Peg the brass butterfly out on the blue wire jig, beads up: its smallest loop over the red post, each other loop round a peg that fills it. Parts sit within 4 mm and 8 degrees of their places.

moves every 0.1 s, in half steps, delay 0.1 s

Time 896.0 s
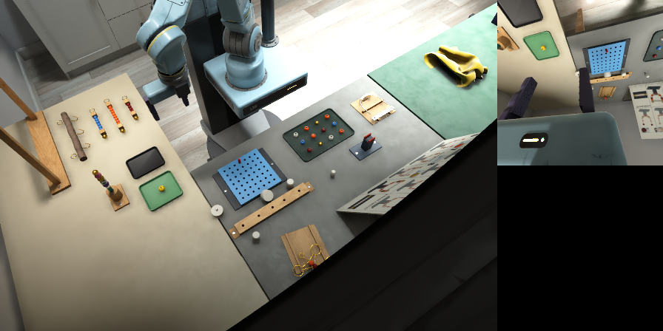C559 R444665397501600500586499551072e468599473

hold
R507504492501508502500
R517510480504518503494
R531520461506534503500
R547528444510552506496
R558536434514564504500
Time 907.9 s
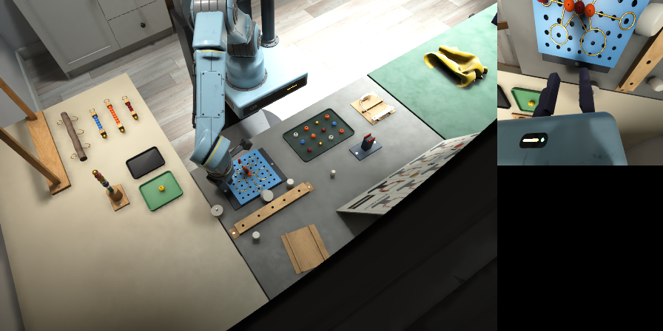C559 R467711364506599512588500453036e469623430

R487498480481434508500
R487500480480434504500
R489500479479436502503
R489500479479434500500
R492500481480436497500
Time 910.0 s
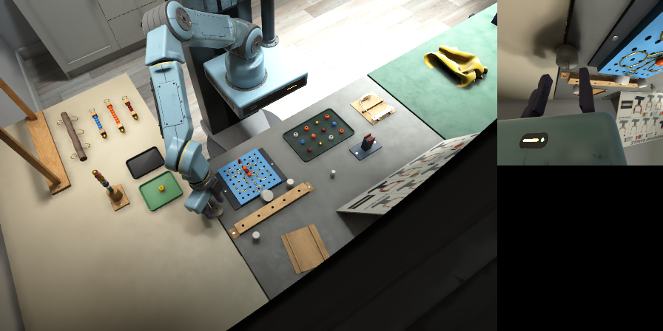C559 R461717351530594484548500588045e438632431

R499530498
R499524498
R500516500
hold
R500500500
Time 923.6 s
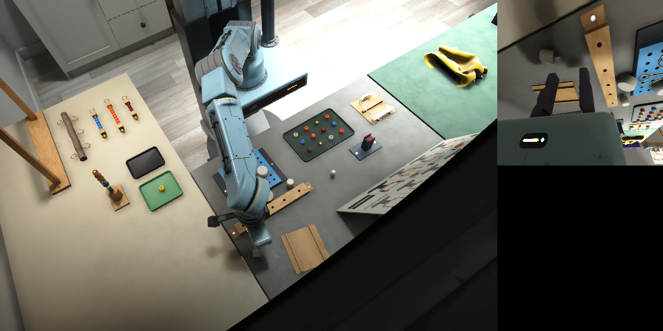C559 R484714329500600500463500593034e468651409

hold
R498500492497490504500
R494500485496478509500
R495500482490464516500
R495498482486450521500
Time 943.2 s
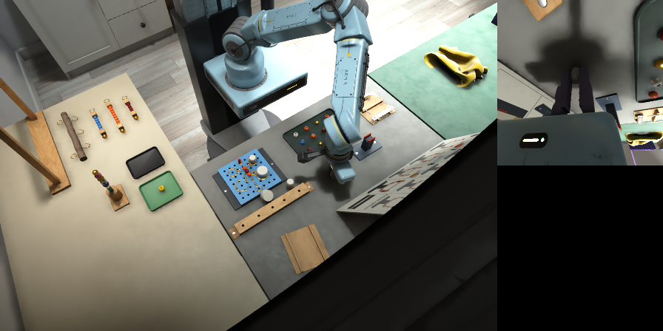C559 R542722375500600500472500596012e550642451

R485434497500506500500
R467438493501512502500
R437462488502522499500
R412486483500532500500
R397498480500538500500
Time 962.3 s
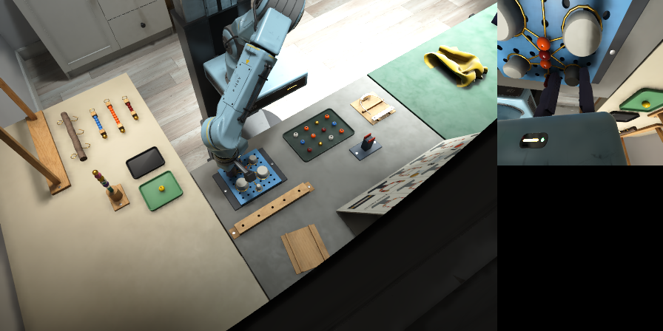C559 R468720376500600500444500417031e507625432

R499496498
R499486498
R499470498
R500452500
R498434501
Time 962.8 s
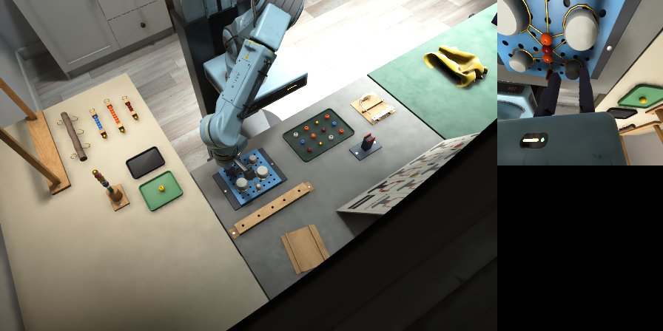C559 R468714375500600500444500417031e506622435

R498424501
R500424500
R500438500
R500456500
R500474500
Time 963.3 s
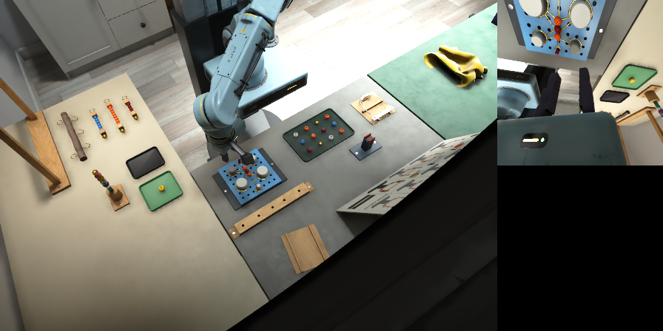C559 R468697375500600500444500417031e505617442

hold
hold
hold
hold
hold
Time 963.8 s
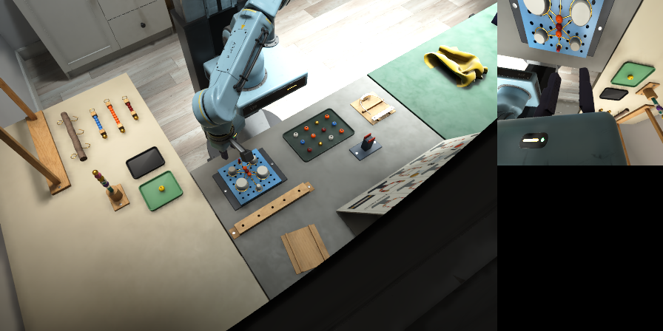C559 R468695375500600500444501417031e504616443

hold
hold
hold
hold
hold
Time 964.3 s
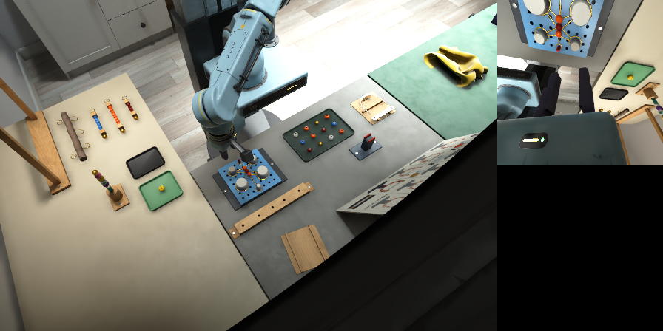C559 R468695375500600500444501417031e504616443

done
